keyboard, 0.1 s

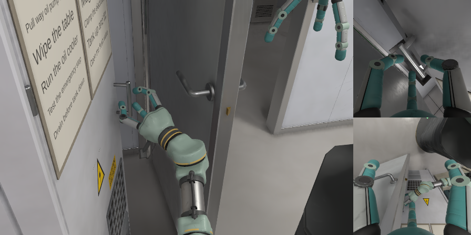R 283 277 652, 0 100 0, -53 0 -85, 142, tips 0 -82 147, 71 41 147, -71 41 147. L -107 507 739, -64 -14 75, -76 0 -65, 42, tips 0 29 146, 25 -14 147, -25 -14 146. Camera 1484, 2 60 80, 100 -3 0

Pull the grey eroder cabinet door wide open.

L> x9 thumb 0 -1 0 index -1 1 0 middle 1 0 0
